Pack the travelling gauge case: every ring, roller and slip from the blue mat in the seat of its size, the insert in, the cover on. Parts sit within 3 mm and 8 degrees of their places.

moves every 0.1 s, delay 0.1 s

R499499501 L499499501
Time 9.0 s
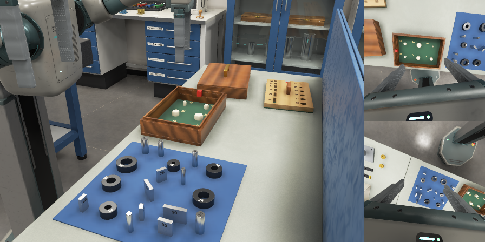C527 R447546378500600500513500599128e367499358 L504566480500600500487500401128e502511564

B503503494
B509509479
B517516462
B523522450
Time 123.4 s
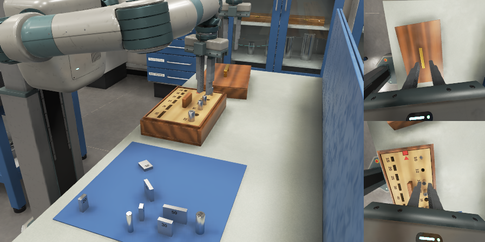C527 R521594485500600500581500441026e482529409 L552585573500600500597500477032e508532644

R494486440
R493495433
R493502432
R493504433
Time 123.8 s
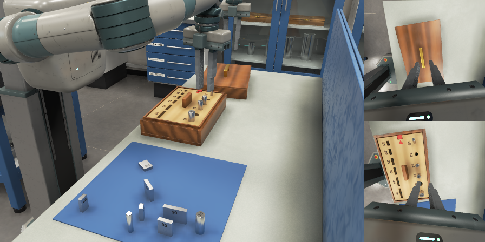C527 R520590466500600500581500441026e471529393 L552585572500600500597500477032e508532644

R493505433e464508460
R493505432e463506463
R494505432
R494504432
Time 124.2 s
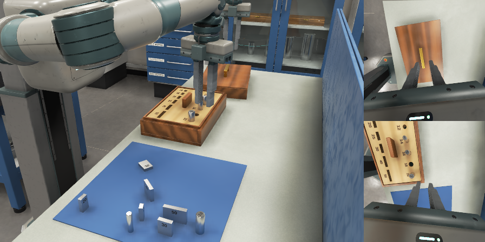C527 R518593440500600501581500441026e458532379 L552585572500600500597500477032e508532644

R493505432
R493505432
R493506432
R494505432
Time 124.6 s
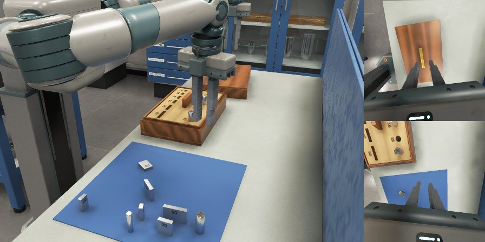C527 R516594419500600501581500441026e445536369 L552585572500600500597500477032e508532644

R494505432
R494505433e472504485
R493505433
R493505433
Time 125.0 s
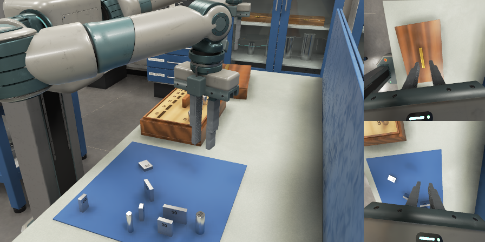C527 R514597393500600501581501441026e435538363 L552585572500600500597500477032e508532644

R494508433
R494512435
R495519444
R495524456
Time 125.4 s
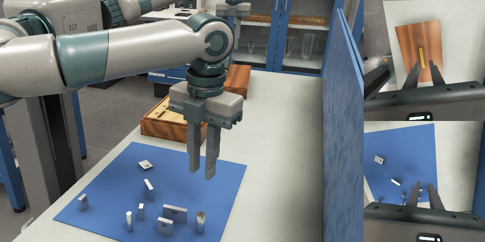C527 R513600373500600501581501441026e428541360 L552585572500600500597500477032e508532644

R497526473
R498524487
R499516496
hold
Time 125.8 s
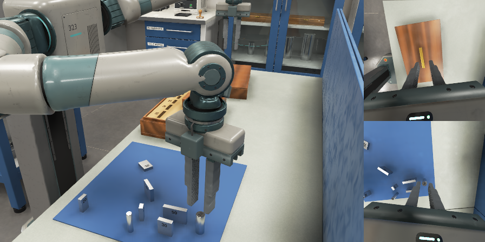C527 R512609363500600501581501441026e427545360 L552585572500600500597500477032e508532644

hold
hold
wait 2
R500499501
R500499502
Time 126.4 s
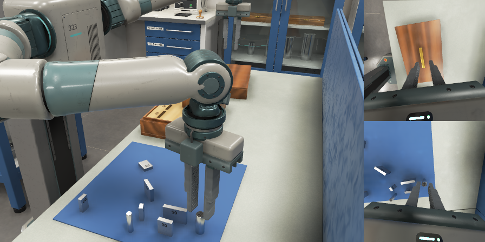C527 R512610363500600500581500441026e427545359 L552585572500600500597500477032e508532644

hold
hold
hold
R499507500
R498514501
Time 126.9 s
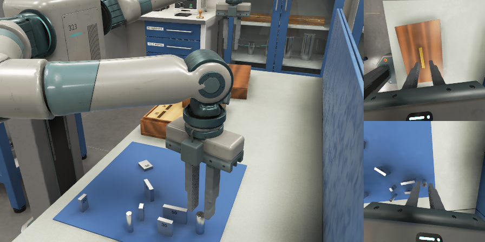C527 R512610363500600500581500441026e427545359 L552585572500600500597500477032e508532644

R498519501
R498517500
R499511500
hold
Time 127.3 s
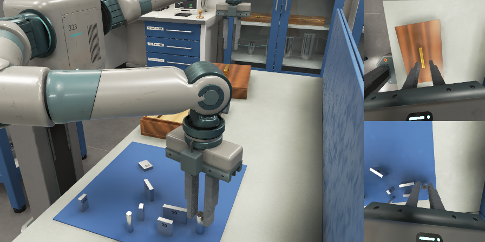C527 R512616363500600500581500441026e427548359 L552585572500600500597500477032e508532644

hold
R499500501500500499474
hold
hold
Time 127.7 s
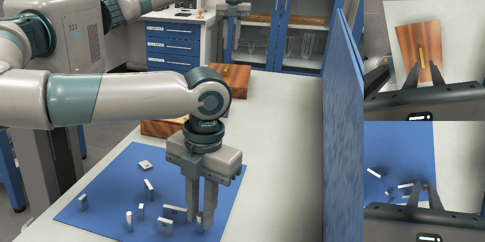C527 R512617364500600500581500441017e426548359 L552585572500600500597500477032e508532644

R499499500500500500500
R499498500
R499488500
R499477502
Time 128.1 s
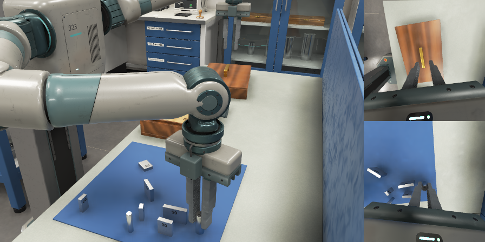C527 R512617363500600500581500441017e427548359 L552585572500600500597500477032e508532644

R499465513e503484502
R499460527e505480503
R500464544
R501472556
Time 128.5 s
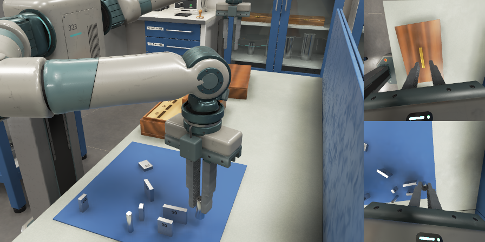C527 R512606369501600500581499441017e427542360 L552585572500600500597500477032e508532644

R501481564
R500486567
R500489568
R499489568e527491514
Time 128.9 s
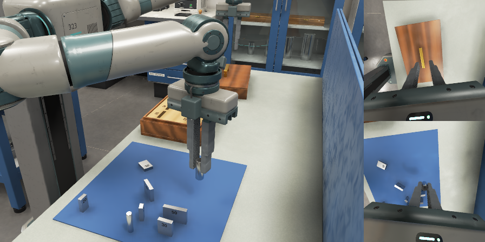C527 R513599394501600499581499441017e433539363 L552585572500600500597500477032e508532644

R500489568e529489516
R500489568
R500490568
R500490568
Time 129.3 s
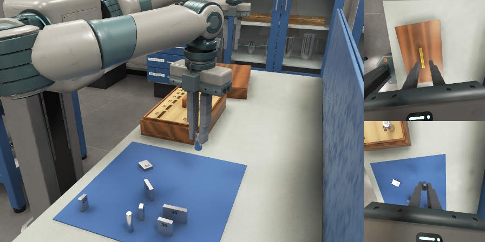C527 R513595417500600499581499441017e444535368 L552585572500600500597500477032e508532644

R500490568
R500489568
R500489568e539488533
R500490568e539485537
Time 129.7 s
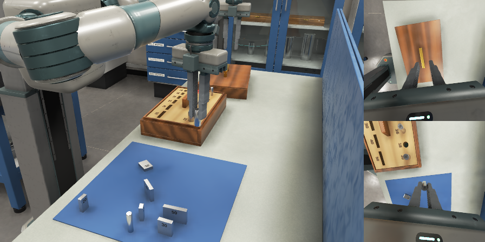C527 R513592438500600500581500441017e457532378 L552585572500600500597500477032e508532644

R499494568
R499500565
R499513554
R499524539
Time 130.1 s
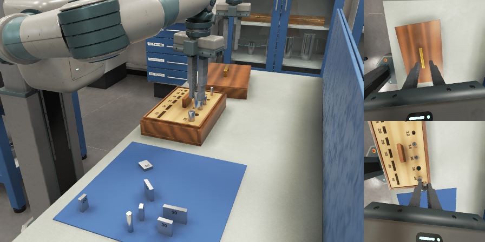C527 R514592464500600499581499441017e469529392 L552585573500600500597500477032e508532644

R499529521
R499525508
R498516502
hold
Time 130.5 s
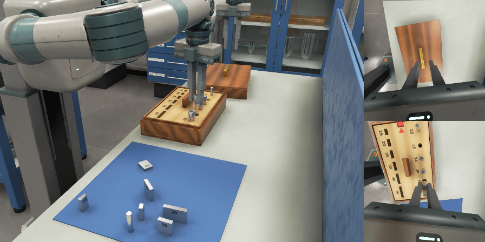C527 R514601469500600500581500441017e473534395 L552585572500600500597500477032e508532644

hold
R499500500
hold
R499499499
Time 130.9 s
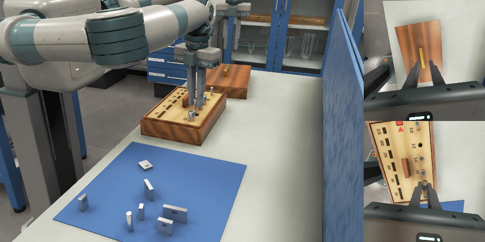C527 R514602470500600500581500441017e473534395 L552585573500600500597500477032e508532644

hold
hold
R498498498
hold
hold
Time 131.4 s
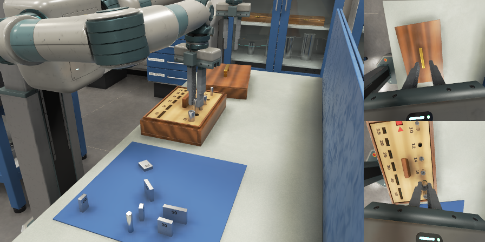C527 R514602469500600500581500441017e473534394 L552585572500600500597500477032e508532644

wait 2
R499500499
R499502500
R500504500
R499505500
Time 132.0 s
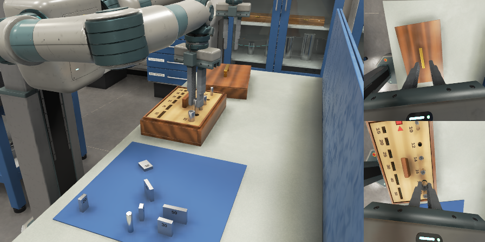C527 R514602469500600500581500441017e473535394 L552585572500600500597500477032e508532644

R499505499
R499505499
R499504499
R499505499
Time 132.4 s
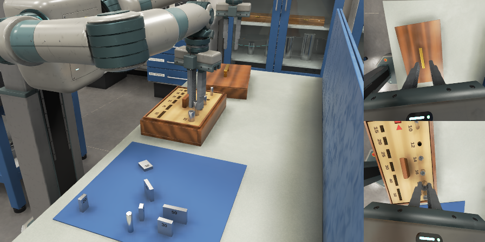C527 R514604469500600500581500441017e473536394 L552585572500600500597500477032e508532644

R499505499
R498505499
R498505499
R498505499
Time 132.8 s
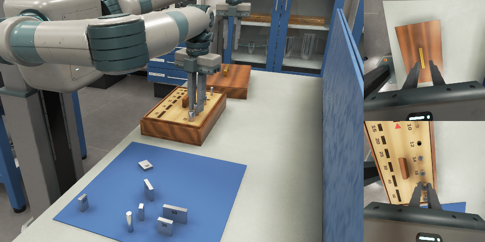C527 R514606469500600500581500441017e473537394 L552585572500600500597500477032e508532644

R499504499
hold
hold
R499500499500500500510
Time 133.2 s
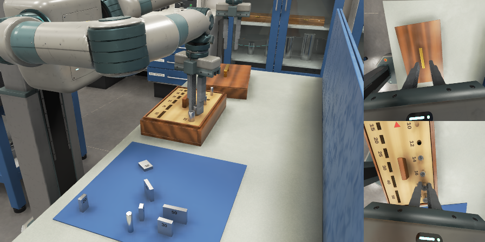C527 R514608469500600500581500441017e473538394 L552585572500600500597500477032e508532644

R499500499500500500508
hold
hold
R498497500
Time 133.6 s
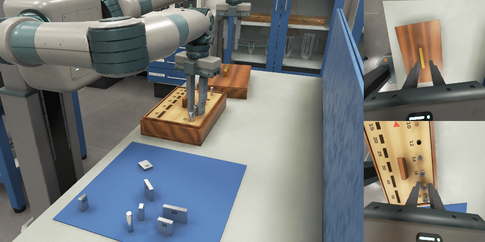C527 R514608469500600500581500441027e473538394 L552585572500600500597500477032e508532644

R498488500
R498477499
R498463497
R496455491
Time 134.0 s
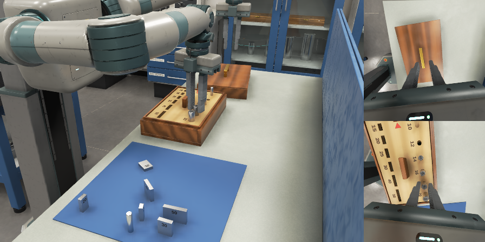C527 R514603469500600500581500441025e473535394 L552585572500600500597500477032e508532644

R490460475e481477484
R484471457
R479486443
R477496438
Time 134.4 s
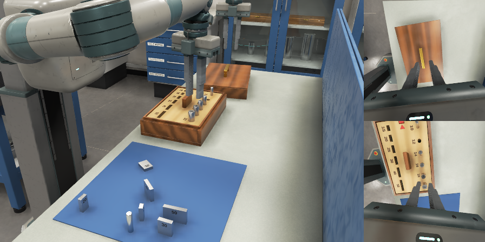C527 R511591459501600500581500441025e463529385 L552585573500600500597500477032e508532644

R477503437
R477505437
R477505437e451510465
R476505437e449509468
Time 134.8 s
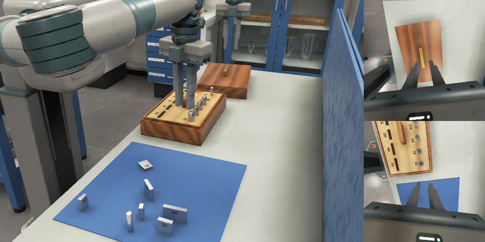C527 R503592437500600501581500441025e446533370 L552585572500600500597500477032e508532644

R476505437e448508471
R476506437
R477506437
R477506437
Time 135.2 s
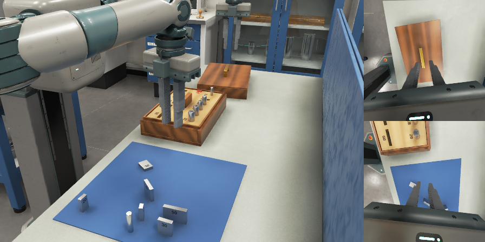C527 R495594415500600501581500441025e427536360 L552585572500600500597500477032e508532644

R477505437
R477505438
R477506438
R477507438e459508492
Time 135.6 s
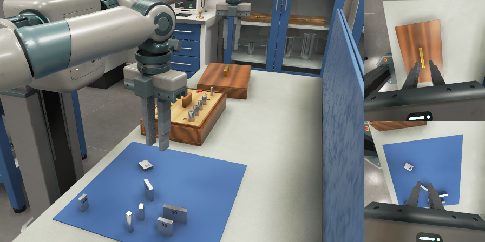C527 R488596393500600501581500441025e410541355 L552585572500600500597500477032e508532644

R478509438e462507494
R479512440e467506496
R481519449e473510497
R484525460
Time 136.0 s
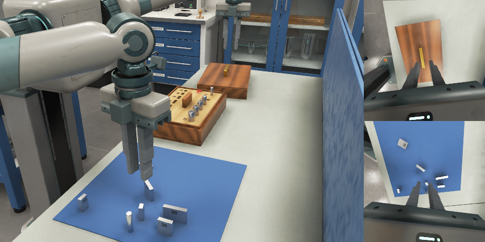C527 R481600372500600501581501441025e397543353 L552585572500600500597500477032e508532644

R490527476
R495524488
R498515496
hold
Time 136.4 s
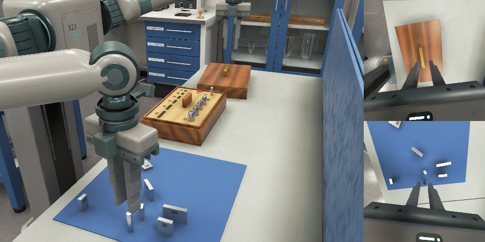C527 R478609363500600501581501441025e393547353 L552585572500600500597500477032e508532644

hold
hold
hold
hold
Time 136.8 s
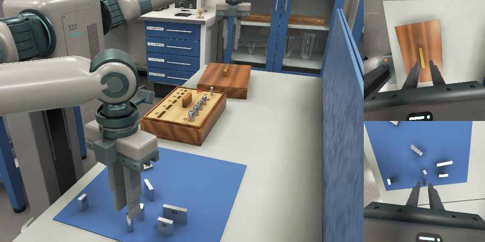C527 R477610363500600500581500441025e393547353 L552585572500600500597500477032e508532644

R500499502
hold
R500500502
hold
hold
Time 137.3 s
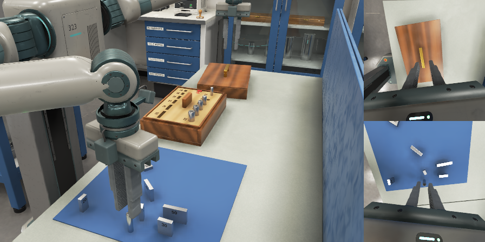C527 R478610364500600500581500441025e393547353 L552585572500600500597500477032e508532644

R499499501
hold
R499500501
R499507501
R499514501
R499518500
